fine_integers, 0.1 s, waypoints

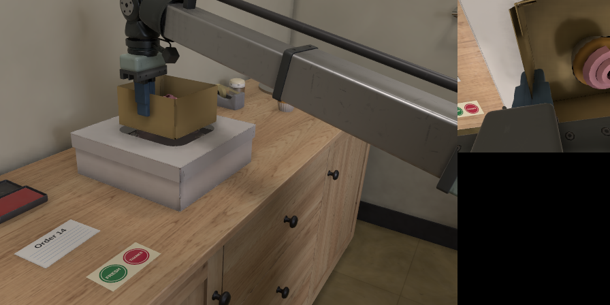R 832 577 172, 0 0 -100, 71 -71 0, 4. Camera -84 624 467, 89 -23 -40, -24 -97 4
83230,57653,17206,28992,12028,-55,414

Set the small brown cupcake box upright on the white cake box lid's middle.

83010,57922,15574,29005,12026,2,0
